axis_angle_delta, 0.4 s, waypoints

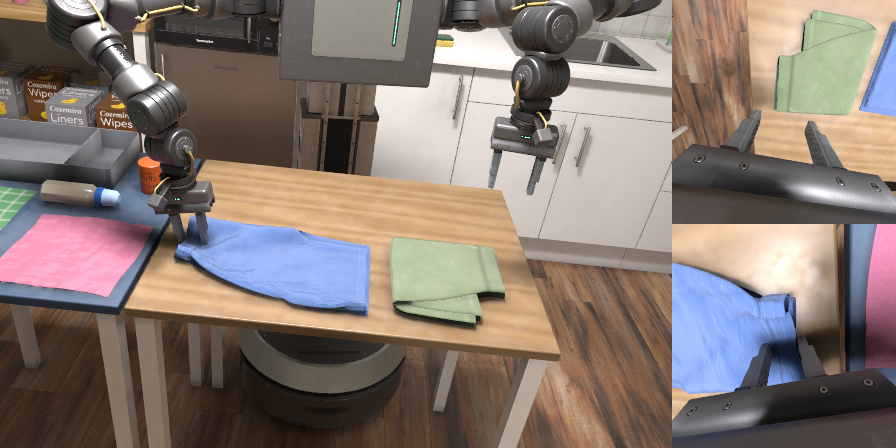R 433 -347 17, 3 17 -99, -14 -97 -17, 37. L 515 258 212, 0 0 -100, -31 -95 0, 62. Base. Camera 1491 -212 723, -84 12 -53, 9 99 9

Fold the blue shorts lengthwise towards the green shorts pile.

right position: 0.1 0.3 -0.2; rotation: 0.99 -0.14 -0.01 1.2; gripper: 3.2
left position: 0.1 0.0 0.0; rotation: -0.29 0.96 0.04 0.1
base: 0.0 0.0 0.0
